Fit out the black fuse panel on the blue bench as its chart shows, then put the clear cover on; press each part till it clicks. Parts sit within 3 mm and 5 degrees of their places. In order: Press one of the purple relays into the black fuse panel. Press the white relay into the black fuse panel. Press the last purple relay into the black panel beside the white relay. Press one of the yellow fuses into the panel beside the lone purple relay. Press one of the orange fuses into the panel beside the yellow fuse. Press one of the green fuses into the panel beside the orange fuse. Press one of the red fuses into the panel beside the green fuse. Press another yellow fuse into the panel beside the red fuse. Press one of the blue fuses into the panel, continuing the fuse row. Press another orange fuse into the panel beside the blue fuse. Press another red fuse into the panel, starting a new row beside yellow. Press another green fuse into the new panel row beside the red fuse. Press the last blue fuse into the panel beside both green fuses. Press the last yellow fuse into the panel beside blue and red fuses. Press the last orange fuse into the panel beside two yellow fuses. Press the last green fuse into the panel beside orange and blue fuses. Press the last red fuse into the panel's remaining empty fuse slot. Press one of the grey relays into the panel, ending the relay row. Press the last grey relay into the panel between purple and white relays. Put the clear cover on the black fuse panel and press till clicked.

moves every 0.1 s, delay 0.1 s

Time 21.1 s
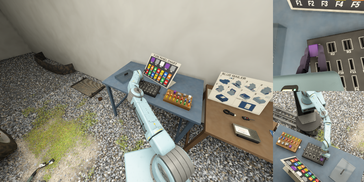C543 R519658473534573559586500450021e496612361 E488543

R501511501501500500500
R500509500
R500510500
R500514500
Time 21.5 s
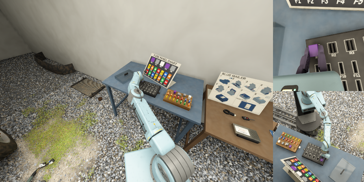C543 R519661473534572560586501450021e496614362 E488543

R500522500
R500526500
R501526500
R501524500
